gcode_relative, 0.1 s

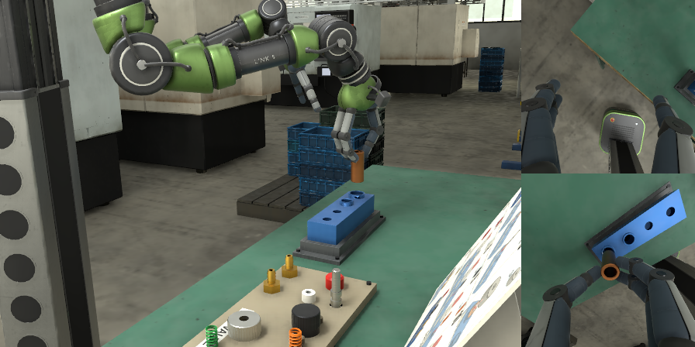R 570 -77 156, -1 0 -100, -87 -50 1, 17, tips 0 -16 145, 12 18 147, -12 17 146. L 507 237 219, 37 7 -93, 8 -100 -4, 126, tips 0 75 145, 12 -74 147, -12 -74 147. Base. Camera 376 -1107 397, 0 97 -26, 100 -1 -3

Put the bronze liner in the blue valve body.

T1 G91 G1 X0.4 Y-0.2 Z-1.5 A0.0 B0.0 C0.0 S1.7
